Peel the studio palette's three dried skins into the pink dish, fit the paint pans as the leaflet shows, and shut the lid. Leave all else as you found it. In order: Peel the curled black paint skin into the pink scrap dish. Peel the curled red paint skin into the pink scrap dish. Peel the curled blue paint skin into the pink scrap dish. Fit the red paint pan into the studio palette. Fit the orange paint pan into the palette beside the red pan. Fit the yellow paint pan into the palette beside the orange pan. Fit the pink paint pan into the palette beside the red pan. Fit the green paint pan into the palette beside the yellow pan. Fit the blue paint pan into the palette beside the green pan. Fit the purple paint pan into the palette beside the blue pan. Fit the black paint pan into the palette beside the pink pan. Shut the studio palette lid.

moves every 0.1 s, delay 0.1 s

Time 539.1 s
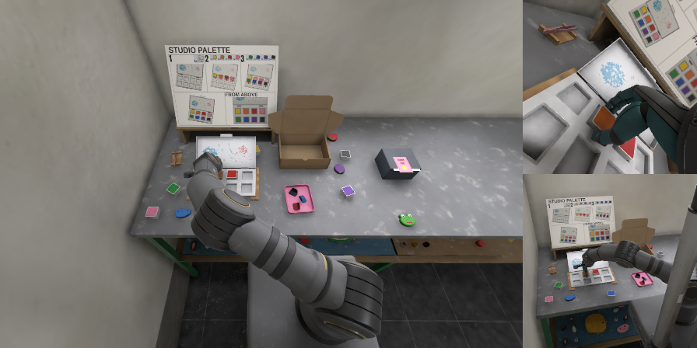C553 R460673381500600500501500600043t513511605i518566605m504567606e487586292 E499554

R521473505502497503500i499503500
R538474509504495504500
R552479512505494505500
R558485512505494506500i500501500
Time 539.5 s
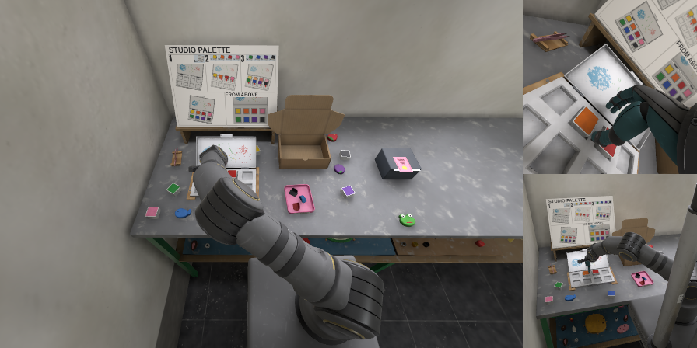C553 R466665383497600503498497600047t513509605i518569605m504569606e492576293 E499554

R559490513505494506500
R559493514505494506500
R558495516505493506500
R556497520505493506500
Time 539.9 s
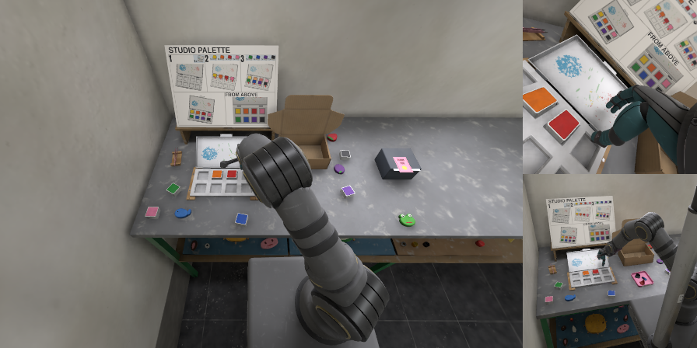C553 R488661387490599509490490599048t513509605i518570605m504570606e512563302 E499554

R551503528505493506500
R543510535505494506500
R527519542505494507500
R510525544505494507500
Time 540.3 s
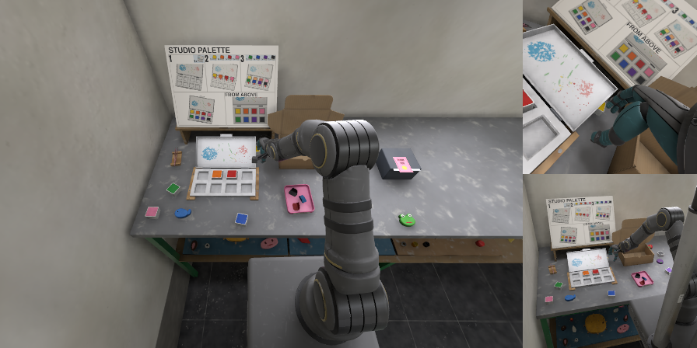C553 R506662397482597515482482597048t513509605i518570605m504570606e539565313 E499554

R499525537505496506500
R496521525503497504500
R496513512
R498506505
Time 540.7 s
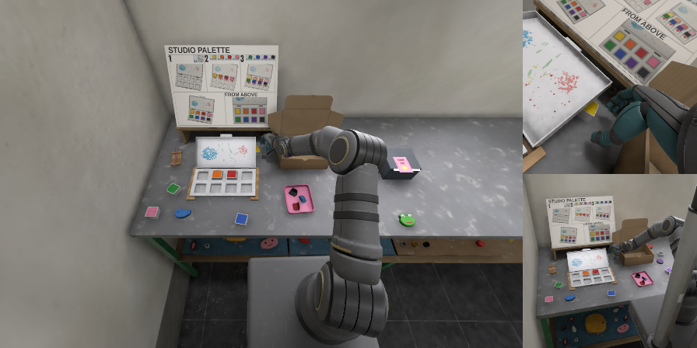C553 R508670410474595519477475594048t513509605i518570605m504570606e551582323 E499554

hold
hold
hold
R497502503500502503500
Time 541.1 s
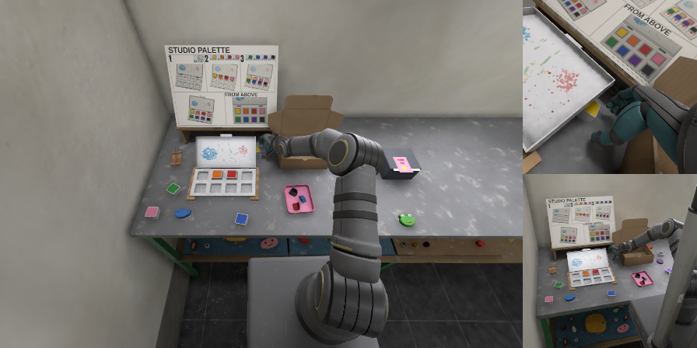C553 R507672412473595519477475594048t513509605i518570605m504570606e552584324 E499554

R494504506499504506500
R491505507498505508500
R490505506497504508500
R490504504495500507500
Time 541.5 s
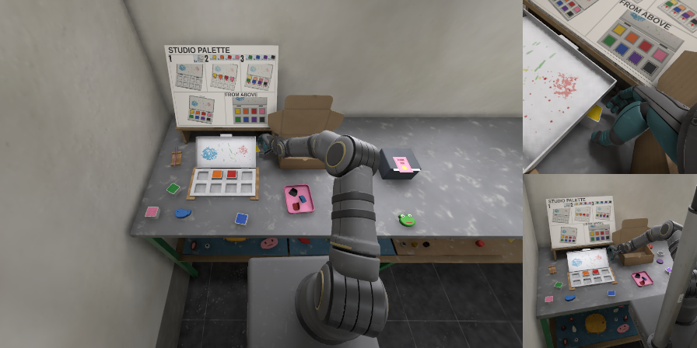C553 R504673414467593519483475595048t513509605i518570605m504570606e551587325 E499554

R492504503494496506500
R494503502493494505500
R494502502493493505500
R493502501492493505500
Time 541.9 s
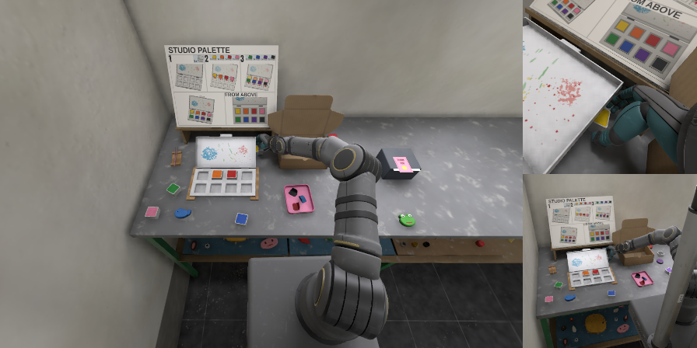C553 R501675415460591510480481596048t513509605i518570605m504570606e557596326 E499554

R494502501493493505500
hold
R499500500498498502500
hold
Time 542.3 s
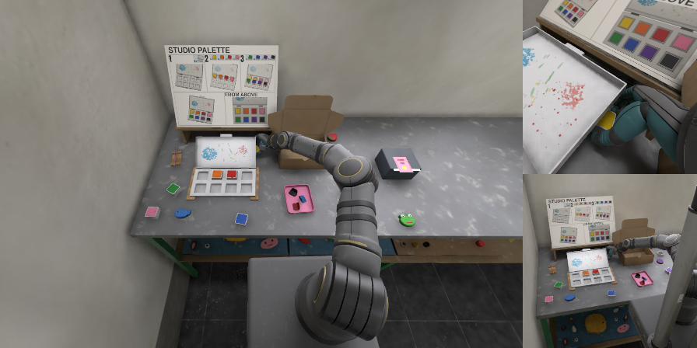C553 R499675415455589500474487596048t513509605i518570605m504570606e561606326 E499554

Rt500503500i500497500m500497500
Rt500505500i500495500m500495500
Rm500495500
Rt500504500i500495500m500494500
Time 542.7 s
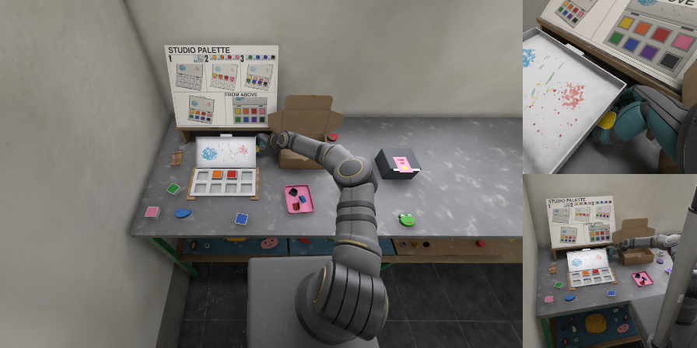C553 R499675415454589499474488596042t513512605i517567605m504567606e561607326 E499554

Rt500504500i500495500m500494500
Rt500504500i500495500m500494500
Rt500499500i500495500m500500499
Rt500505499i500498499m500498499
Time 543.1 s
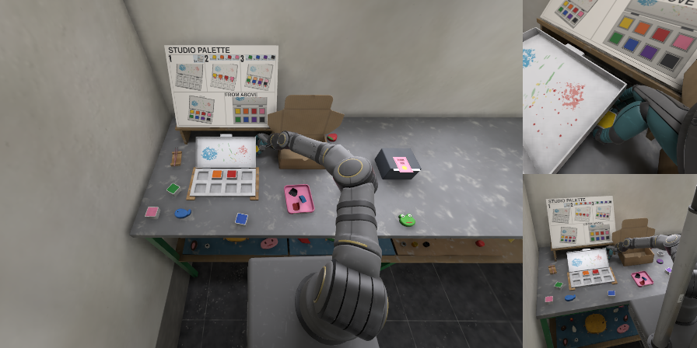C553 R499675415455589499474488596036t513513605i517562606m504562606e561607326 E499554

Rt500512498i500494499m500496499
Rt501519496i500491498m500494499
Rt501519496i500490498m500494498
Rt501519496i500488497m500492498
hold
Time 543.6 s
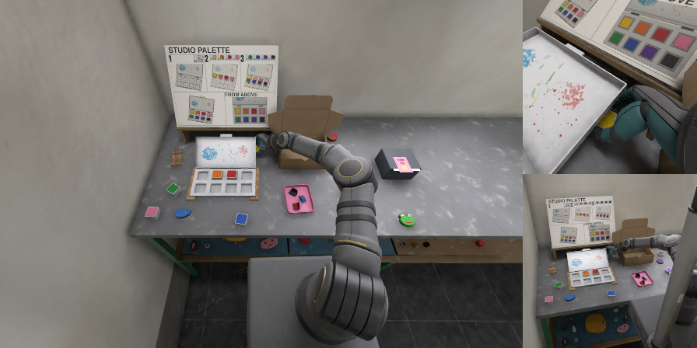C553 R499675415455589499474488596034t513515604i518561605m504562606e561607326 E499554

hold
R505498498500501499500
R510496496501502498500
R513495494501503497500
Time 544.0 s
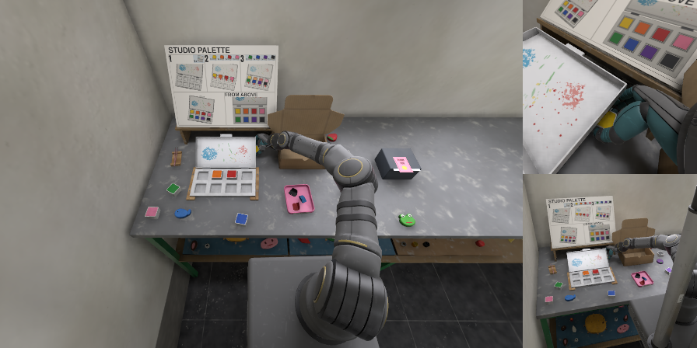C553 R499675414455589500475488596033t513515604i518561605m504561605e562605326 E499554

R514495494501503497500
R513495494501503497500
R513494493501503497500
R514491490501504497500
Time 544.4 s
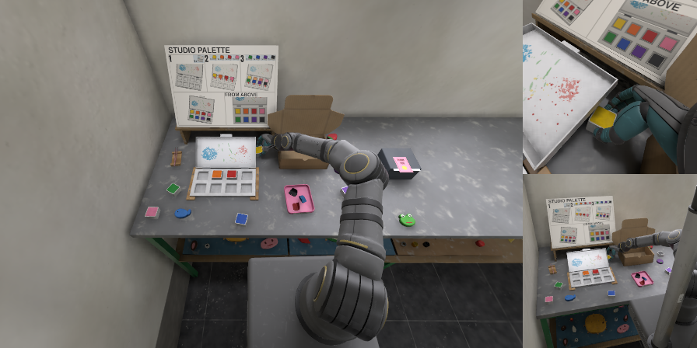C553 R504674413458591502478487597033t513515604i518561605m504561605e563599325 E499554

R515487487500505497500
R514482484500506498500
R511479480500506498500
R506477476500505499500
